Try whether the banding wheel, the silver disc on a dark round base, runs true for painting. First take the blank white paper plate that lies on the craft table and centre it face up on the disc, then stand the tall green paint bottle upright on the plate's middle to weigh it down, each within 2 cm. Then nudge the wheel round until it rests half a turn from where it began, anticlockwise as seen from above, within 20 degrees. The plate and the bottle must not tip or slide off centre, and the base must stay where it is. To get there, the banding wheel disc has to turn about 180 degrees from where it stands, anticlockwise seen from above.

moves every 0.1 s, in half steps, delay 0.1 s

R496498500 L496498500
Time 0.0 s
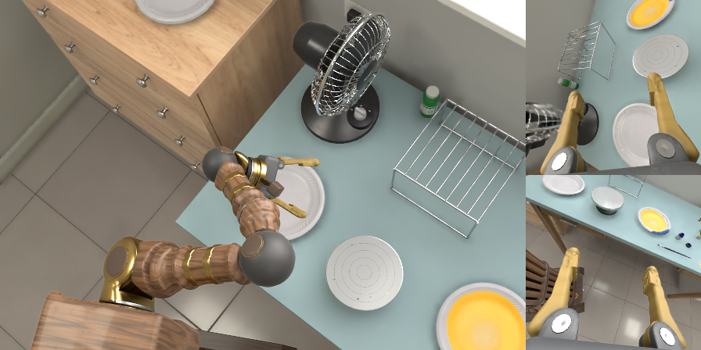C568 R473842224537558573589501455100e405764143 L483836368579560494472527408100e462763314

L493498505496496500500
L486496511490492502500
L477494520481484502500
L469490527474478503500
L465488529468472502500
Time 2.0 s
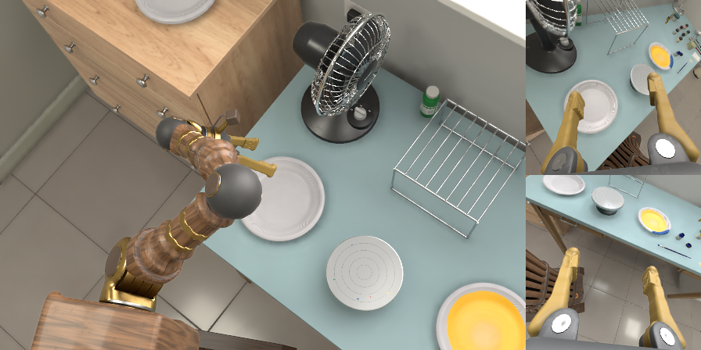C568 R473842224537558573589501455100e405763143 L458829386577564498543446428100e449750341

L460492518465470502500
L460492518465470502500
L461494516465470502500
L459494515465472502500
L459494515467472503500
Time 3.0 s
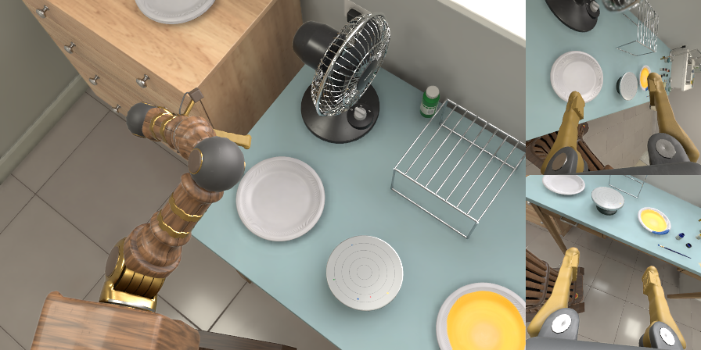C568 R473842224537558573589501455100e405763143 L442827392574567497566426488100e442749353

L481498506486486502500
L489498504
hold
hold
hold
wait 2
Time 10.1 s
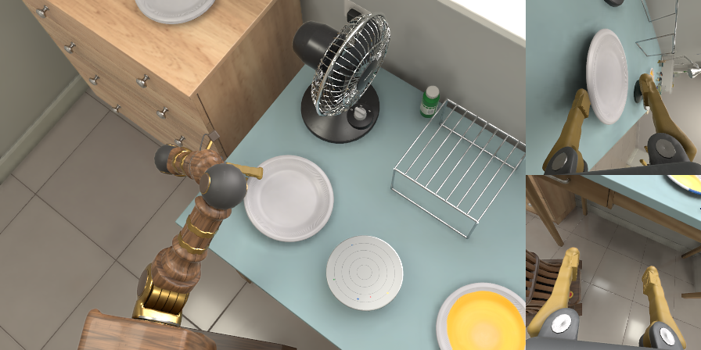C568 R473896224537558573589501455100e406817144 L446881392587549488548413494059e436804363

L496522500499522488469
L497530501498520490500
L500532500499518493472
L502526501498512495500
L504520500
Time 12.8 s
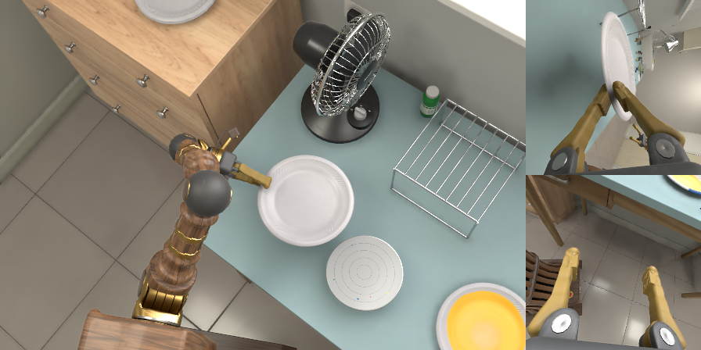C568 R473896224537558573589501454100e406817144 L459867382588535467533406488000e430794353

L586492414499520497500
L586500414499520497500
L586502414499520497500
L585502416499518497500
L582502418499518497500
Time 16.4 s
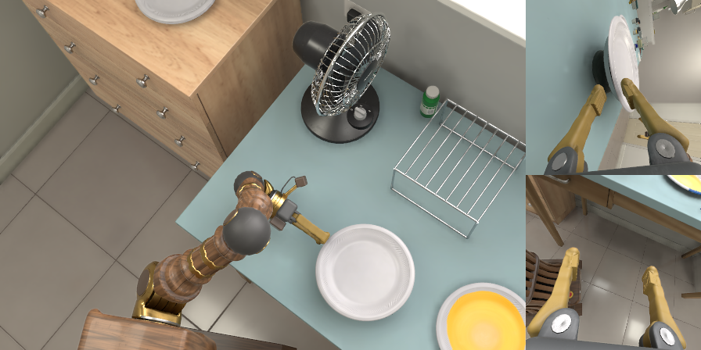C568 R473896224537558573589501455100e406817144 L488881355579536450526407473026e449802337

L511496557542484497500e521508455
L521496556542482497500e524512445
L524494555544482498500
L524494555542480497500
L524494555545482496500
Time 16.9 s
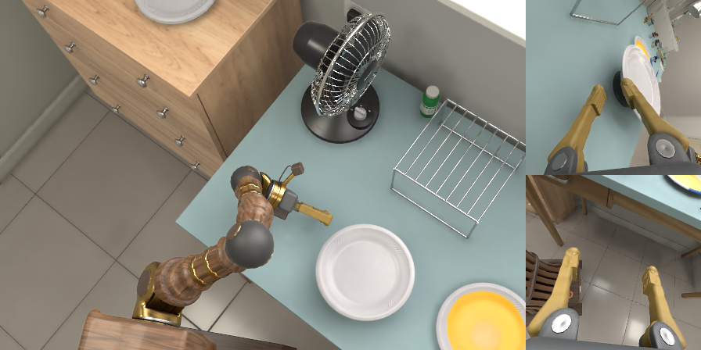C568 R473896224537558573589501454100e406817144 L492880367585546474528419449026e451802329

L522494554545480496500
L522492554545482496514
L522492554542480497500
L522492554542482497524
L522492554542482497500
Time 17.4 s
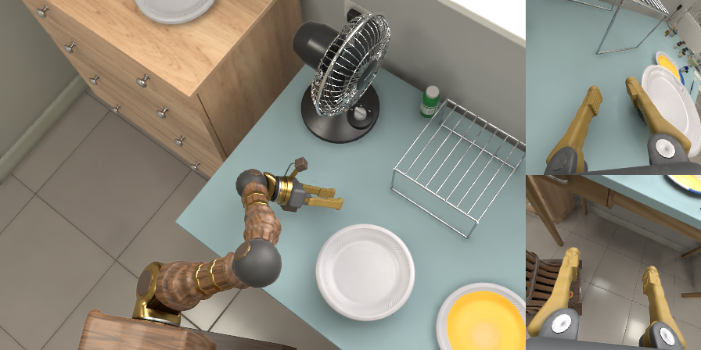C568 R473896224537558573589501454100e406817144 L498879378588547502535438430050e455806320

L522492554545482496500
L524492555545480496500
L522492554545480496500
L522492554542482497500
L522492554542482497500
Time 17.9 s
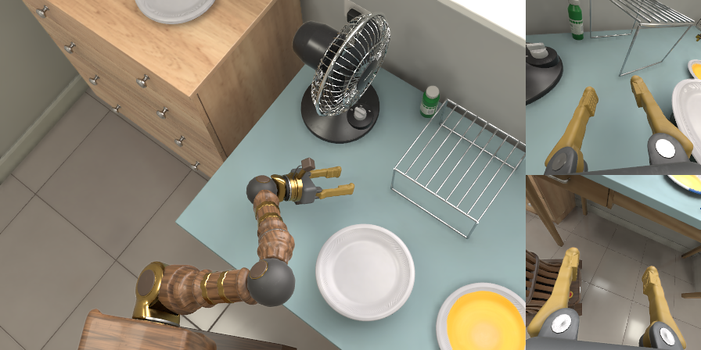C568 R473896224537558573589501454100e406817144 L503878389588541526543460419054e459812314

L522490554542482497500
L524490555545482496500
L530492560545482496500
L543494569543482495500
L563500579538482497500
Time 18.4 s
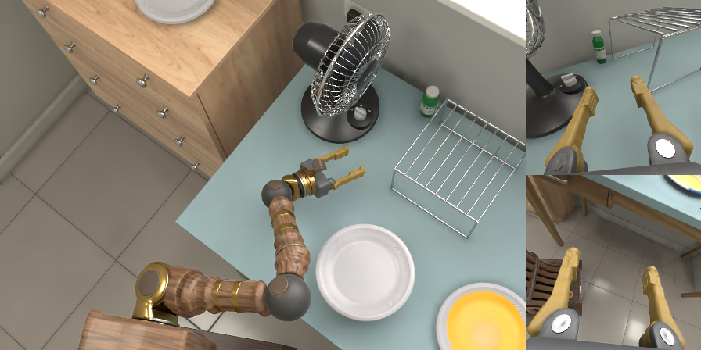C568 R473896224537558573589501454100e406817144 L511876403583524550554488416054e468829309

L579504587530486497500
L592510589521490497500
L599512588513494497500e520566566
L601514585e513554581
L599514579e507548589
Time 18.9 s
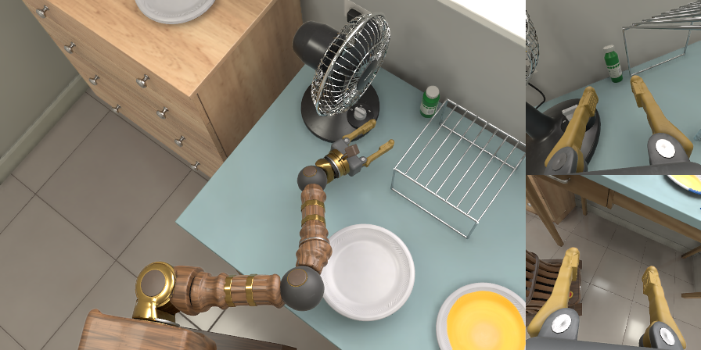C568 R473896224537558573589501454100e406817144 L532879421580514559559500419054e473844320

L581512566
L561508549
L533502528
hold
hold
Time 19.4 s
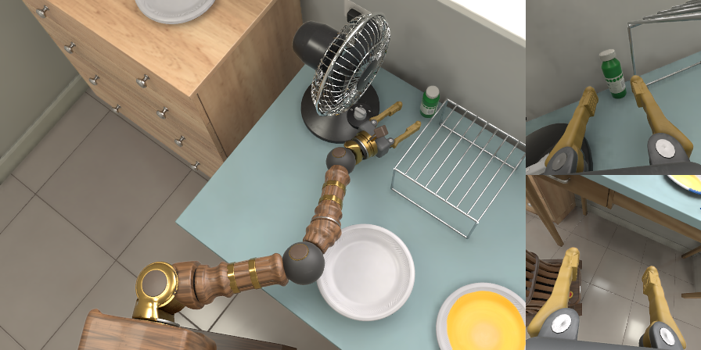C568 R473896224537558573589501454100e406817144 L545881431580514559559500420054e474849331

L497498501
hold
L498498504500500500497
L513500513
L530504529
L545508539
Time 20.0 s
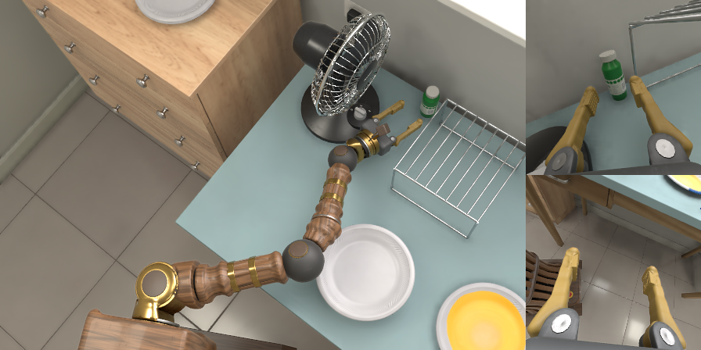C568 R473896224537558573589501454100e406817144 L547881432580514559559500420051e473849333

L550508543
L545504536
L533504528
L525502522
L520502517
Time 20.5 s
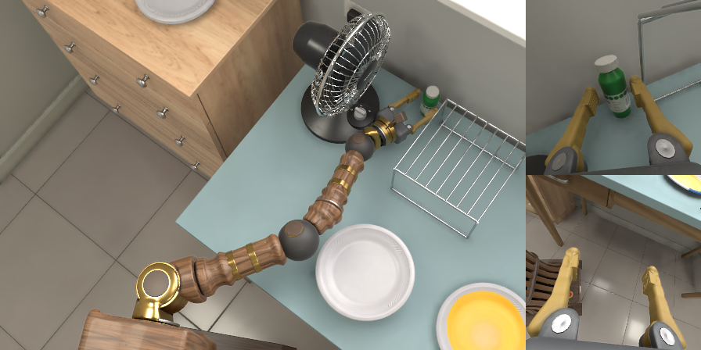C568 R473896224537558573589501454100e406817144 L558883441580514559560500420051e470856348

L517502515
L514502512
hold
hold
hold
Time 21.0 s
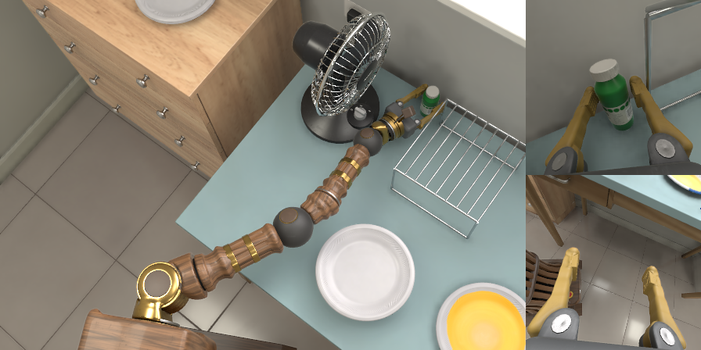C568 R473896224537558573589501454100e406817144 L562884444580514559560500420051e468860355

hold
L493498496
hold
hold
L491498495500500500483
hold
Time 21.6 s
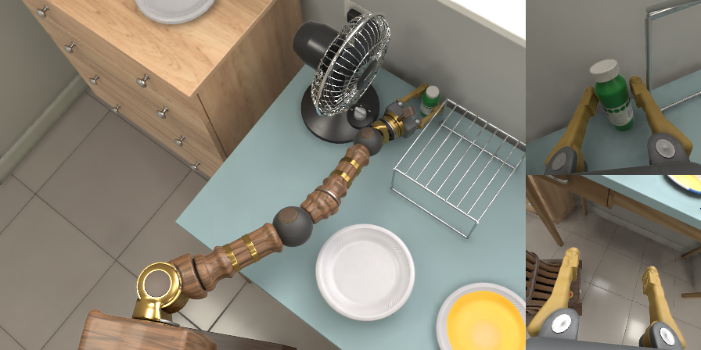C568 R473896224537558573589501454100e406817144 L562884444580514559559500420051e467860355

hold
hold
L493496496500500500497
hold
hold
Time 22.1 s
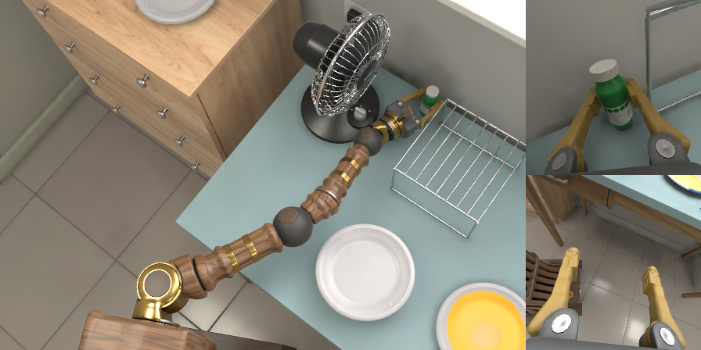C568 R473896224537558573589501454100e406817144 L562884444580514559560500420034e467860355

L491498495500500500496
L491498495500500500509
L491498495500500500490
hold
L491496495500500500509
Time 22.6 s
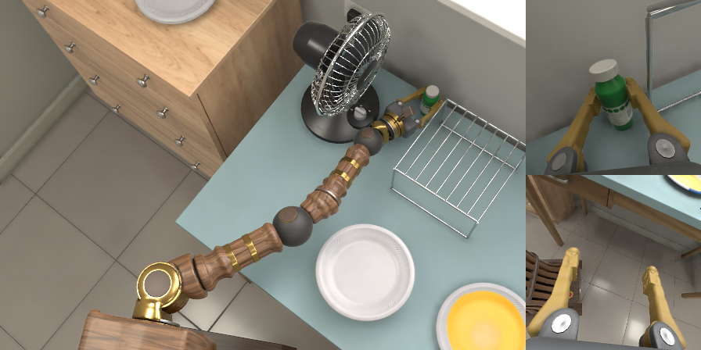C568 R473896224537558573589501454100e406817144 L562884444580514559560500420034e467860355

L491496495500500500490
hold
L492498494500500500509
L494498495500500500490
L494498495500500500490
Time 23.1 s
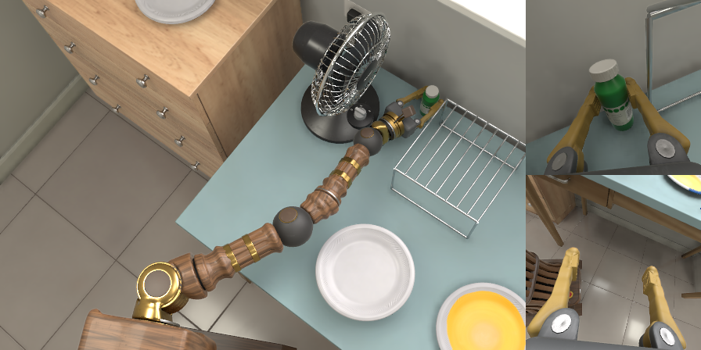C568 R473896224537558573589501454100e406817144 L562884444579514559560500420034e468860355

L493496496500500500509
L491498495500500500490
L489494495500500500490
L481482488500500500509
L471468478500500500490
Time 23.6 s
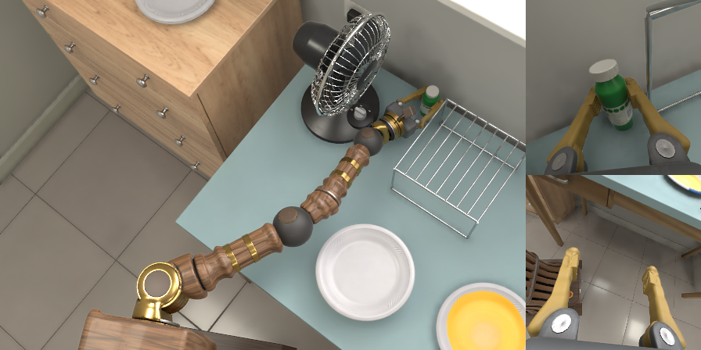C568 R473896224537558573589501454100e406817144 L561883444579514559560500420033e468859354

L455462466
L440464454500502500500
L428464443500504500500
L422460433500510500510e512444419
L418454423500516500500
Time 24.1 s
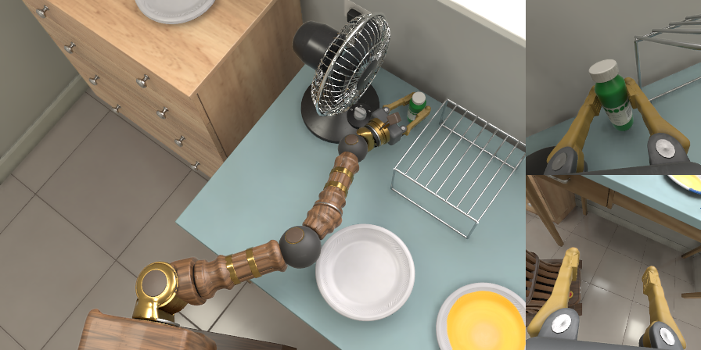C568 R473896224536558573589501455100e406817144 L549876433581514557557500418035e472846336

L416450417500524500497
L415448412500528500490
L414448409498532499500
L416448406498532499500
L419450403500534500500
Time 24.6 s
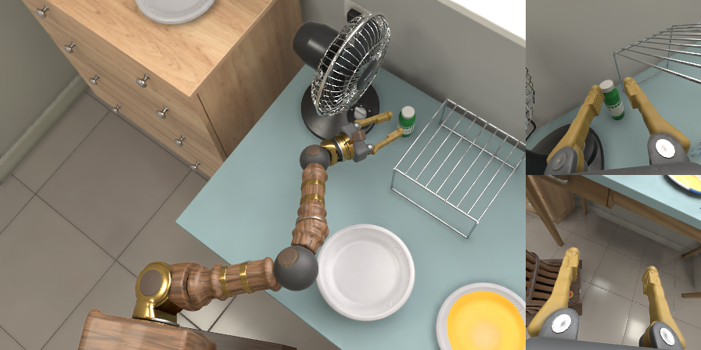C568 R473896224536558573589501455100e406817144 L532866417590514542542500409034e470833325

L440464420500528500500e485464468
L465480453
hold
L496498498
hold
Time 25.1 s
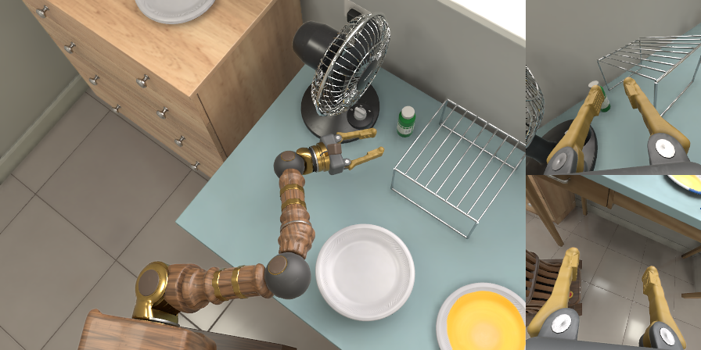C568 R473896224537558573589501454100e406817144 L523860404595514529529500404034e467824320

L497500501500500500530
L504508509497494505500
L513520522495488511500
L524534537491480518500
L530548551488472523500
L535554558486468527500
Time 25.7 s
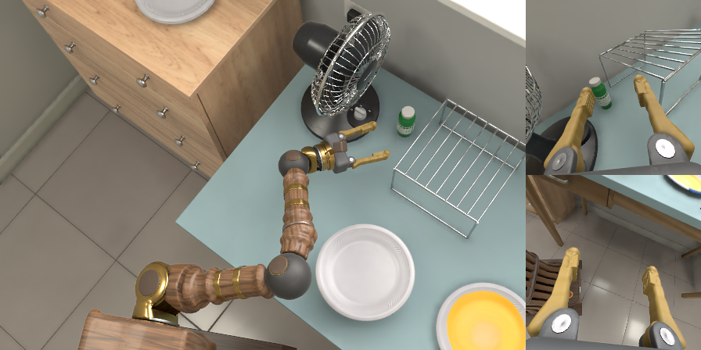C568 R473896224537558573589501454100e406817144 L526864409591522535536499407064e468826320

L539556560486466529500
L541558561484466528500
L543558565486468527500
L551556564490476520500
L557550560
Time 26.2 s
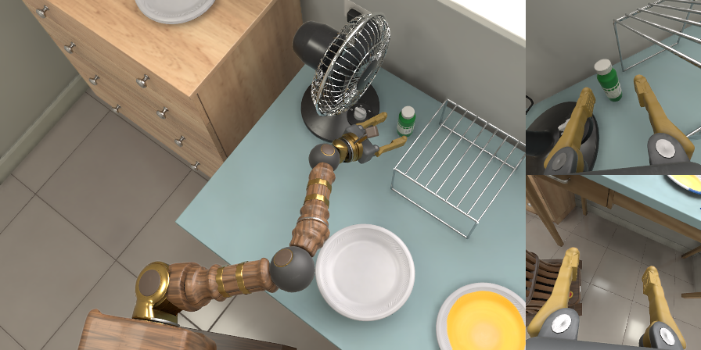C568 R473896224537558573589501454100e406817144 L536877422574544551557499418064e469830328

L550540548498494504500
L536530534
L520516519
L507508508500500500500
hold
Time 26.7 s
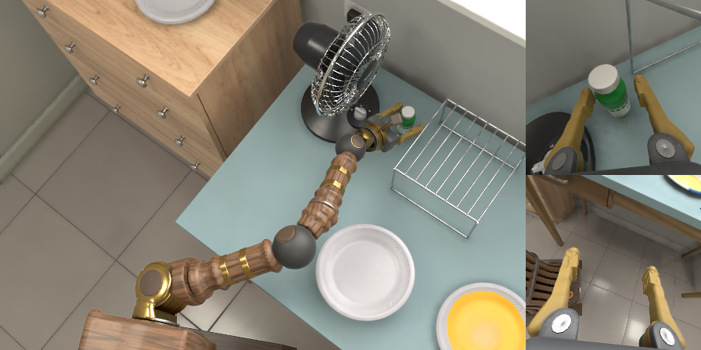C568 R473896224537558573589501454100e406817144 L546885430570547554561500421064e470836338

hold
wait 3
L493502496
hold
L496502496
hold
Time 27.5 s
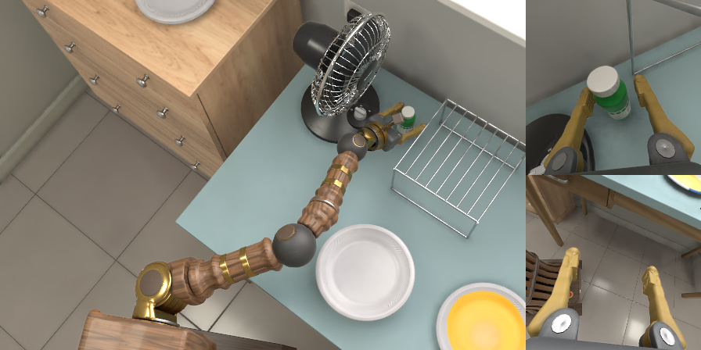C568 R473896224537558573589501454100e406817144 L546885430570547554561500421064e470836338

L495502497
hold
L494502499500500500467
hold
hold
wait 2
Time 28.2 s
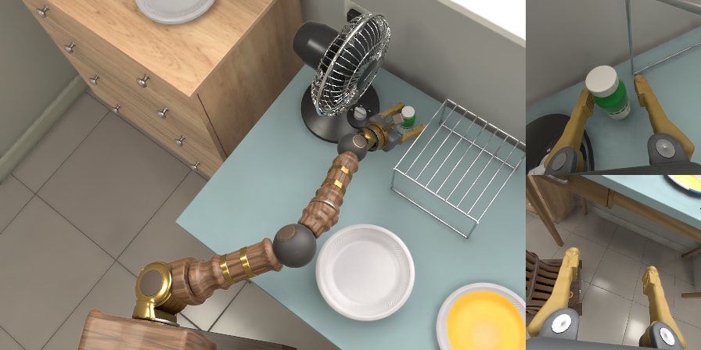C568 R473896224537558573589501454100e406817144 L546885430570547554561500421059e470837338

hold
hold
hold
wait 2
L487480491
L476460481
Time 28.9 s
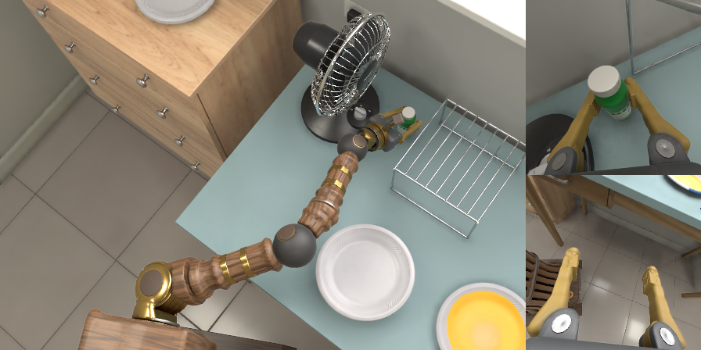C568 R473896224537558573589501454100e406817144 L546885430570547554561500421034e470837338

L456442459
L436438441
L424438425500506500500
L418438418500514500500
L418436414499524502500e468436435
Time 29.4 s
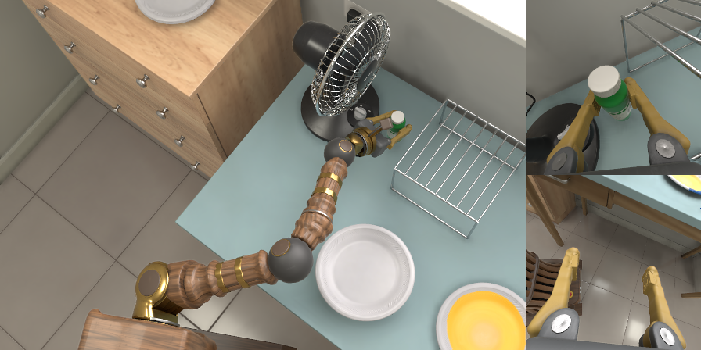C568 R473896224536558573589501455100e406817144 L535873420571546553559500420034e466823322

L421438413499532502500
L428440407499540502500
L436448400498544499500
L450460391498546499500
L464474385499546502500
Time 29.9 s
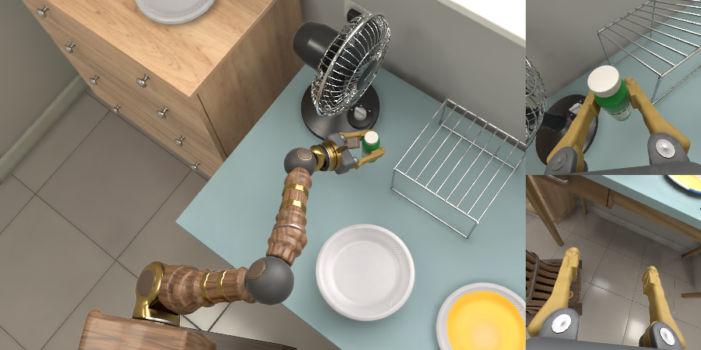C568 R473896224536558573589501455100e406817144 L521861402581546536540500408034e458810314

L479490382499546502500
L490500378499546502500
L495508377500548500500
L496510375500548500500
L496510375500548500500
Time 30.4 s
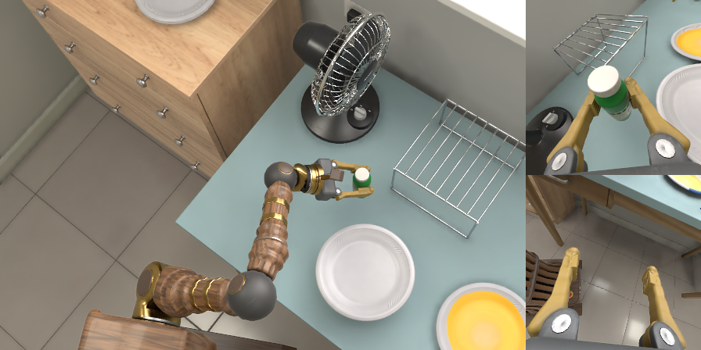C568 R473896224537558573589501454100e406817144 L516859374588547504504500400034e450804304

L496510375499546502500
L496508375499546502500
L496510375499546502500e494506468
L495510377500546500500e482488486
L494510383500546500500e470472505
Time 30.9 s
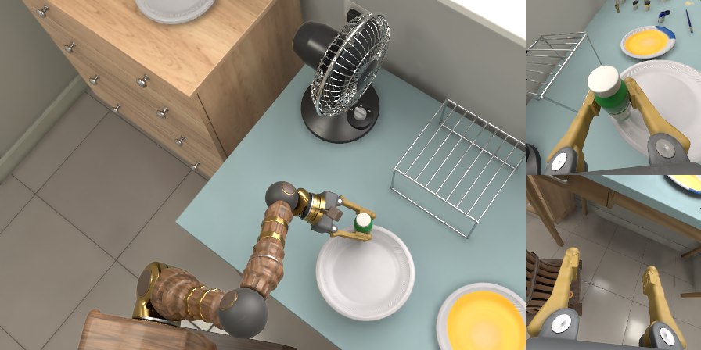C568 R473896224537558573589501454100e406817144 L515861350585547477474500403034e447803297

L494506401498538499500e471470517
L495502426500530500500e480478521
R497498501 L498500456e495490515
Le507502508
hold
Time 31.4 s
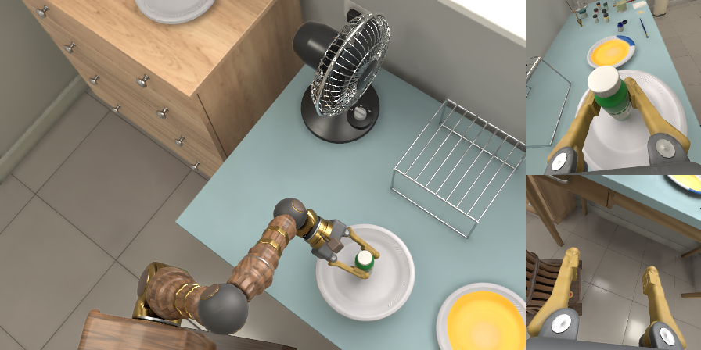C568 R473896224537558573589501454100e406817144 L515863330577547456450500413034e438795299

hold
hold
L496498500
L497508501
L498522504
L500532504
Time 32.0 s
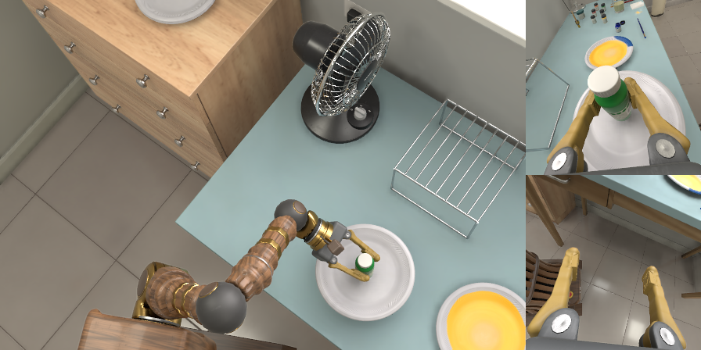C568 R473896224537558573589501454100e406817144 L515864329576547456450500414034e439795300

L498532504
L497522501
hold
hold
hold
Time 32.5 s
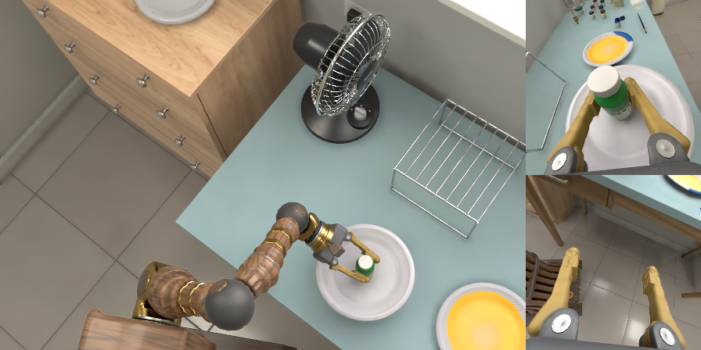C568 R473896224537558573589501454100e406817144 L515869330576547456450500414034e442797301

L497500501500502500536
hold
hold
L497498501500500500500
hold
hold
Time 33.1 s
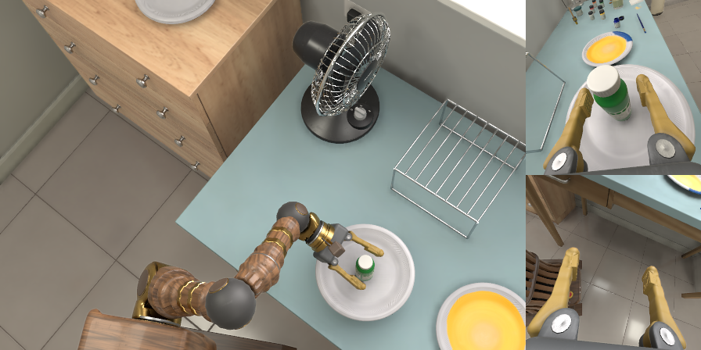C568 R473896224537558573589501454100e406817144 L515869329576547455449500414070e442797302

hold
hold
hold
L496498503
L496496503
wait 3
L478486513500500500514
L459476528500500500530
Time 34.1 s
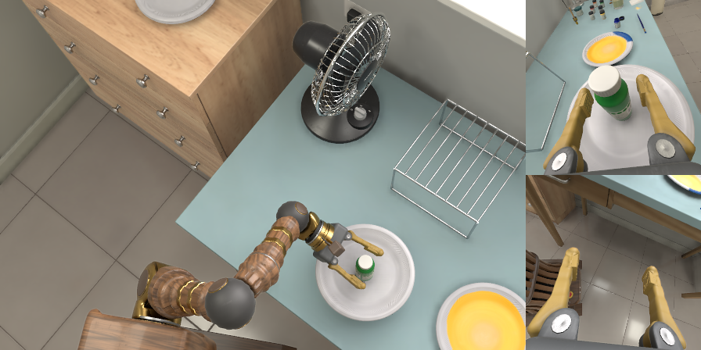C568 R473896224537558573589501454100e406817144 L515869330576547455449500414070e442797302

L446470558499500497500
L451476583497500496500
L475496606495500493500
L501514622494500490500
L518526628495500488500
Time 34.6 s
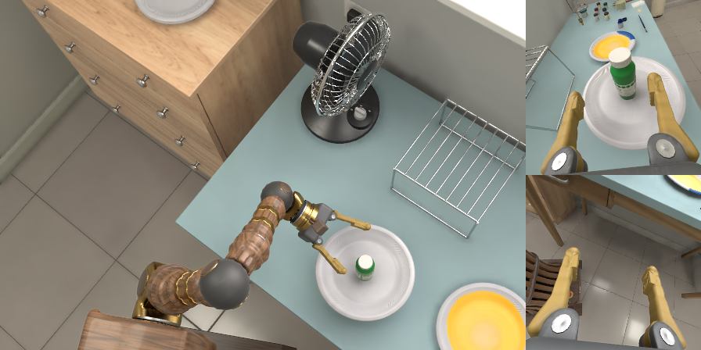C568 R473896224537558573589501455100e406817144 L507865345577544454449500414100e442794318

L525532627495500488500
L523540622495500488500
L522556612493498487500
L517582590494498490500
L516598557496498491500
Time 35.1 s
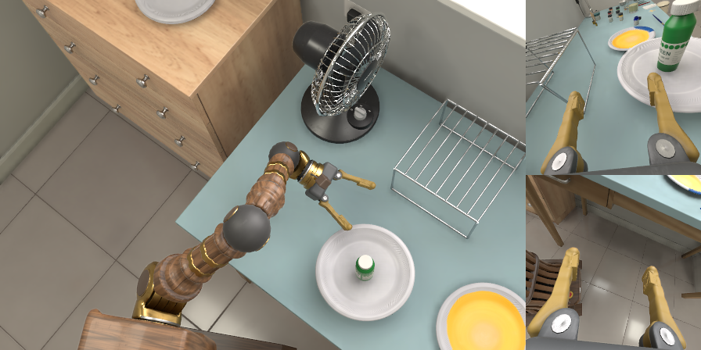C568 R473896224537558573589501454100e406817144 L512873370580536452448500414100e449804341

L524584510
L534556468498498495500
L532524449
L524508454
L511502474
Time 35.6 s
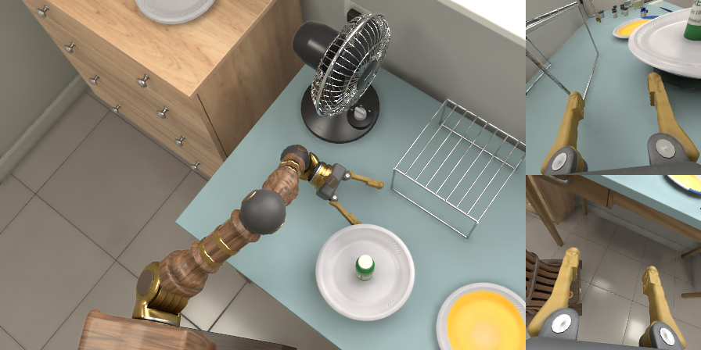C568 R473896224537558573589501454100e406817144 L519888371582530451449500414100e456815349

L504498488
hold
hold
hold
L496498496
L494498495
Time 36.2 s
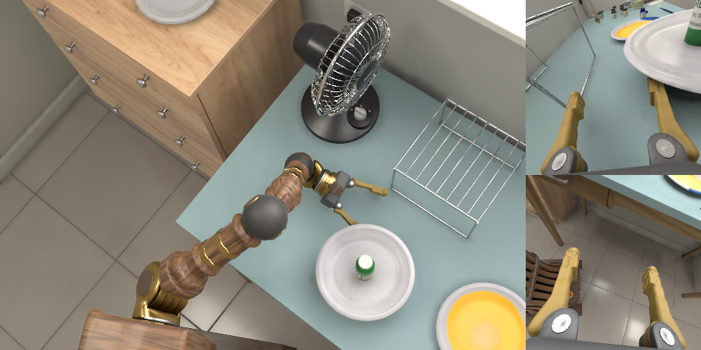C568 R473896224537558573589501454100e406817144 L520889368582530452449500414100e456815348

L488498494500502500500
L480498495500504500500
L467498494500506500500
L456498489500510500500
L446498482500512500500
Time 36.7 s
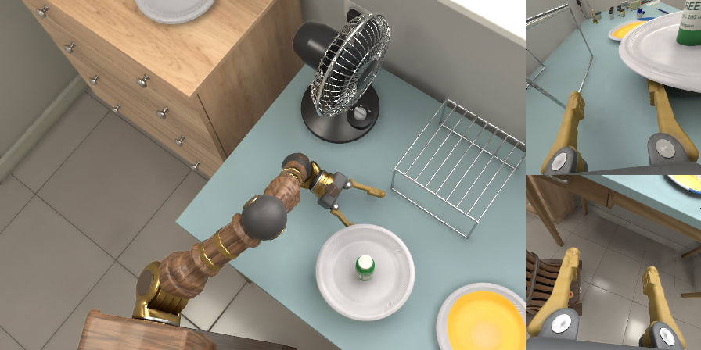C568 R473896224537558573589501454100e406817144 L517888367581530450447500415100e456814348

L440498472500514500500
L439500460500516500500
L440500450500516500500e502494483
L448500438500516500500e503492477
L454498427500516500500
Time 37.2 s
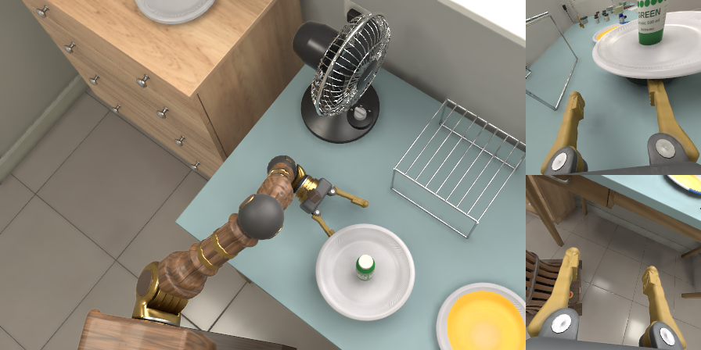C568 R473896224537558573589501455100e406817144 L504889360575530441438500421100e454811347

L466498422500518500500
L473498421500518500500
L457500438500516500500
L437498457499516502500
L424496468496514504500e495494497
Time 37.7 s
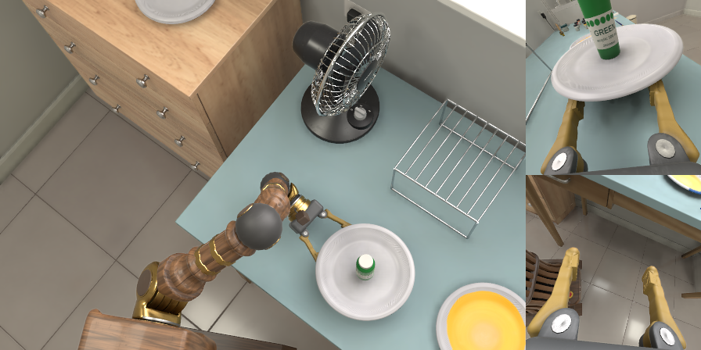C568 R473896224537558573589501454100e406817144 L496888344567530433429500429100e454808341

L425494462494514508500e482484509
L433494455493514510500e482480504
L443492449492514512500e489484490
L455492448492512512500e501492476
L464492448490510511500e506496467
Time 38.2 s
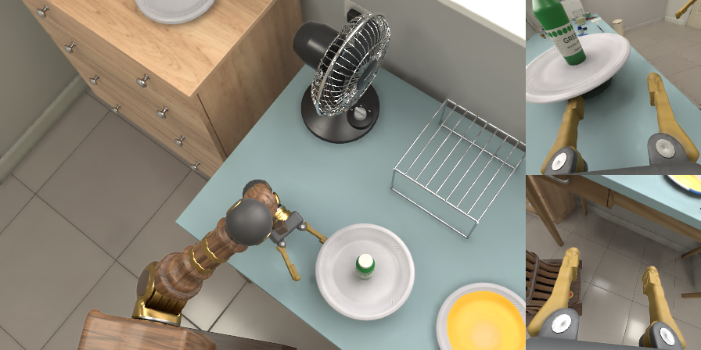C568 R473896224537558573589501455100e406817144 L481887336559531425423492436100e449803341

L473492451490508511500e509498464
L481494454493508510500e509498464
L487494460493508510500
L492496467495506509500
L495496475496504507500
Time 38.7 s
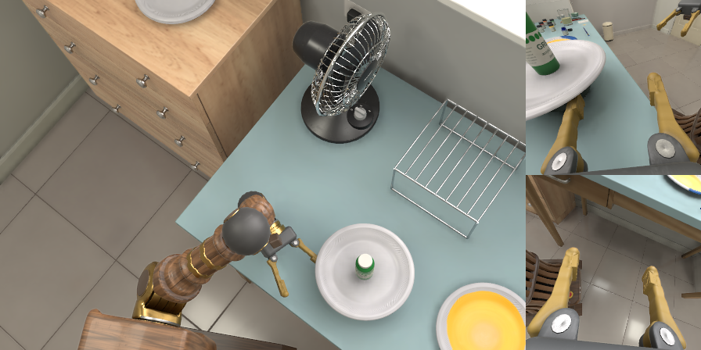C568 R473896224537558573589501454100e406817144 L476886326553531421421483441100e449802337

L497496480497502505500
L497496485
L496498489497502501500
hold
hold
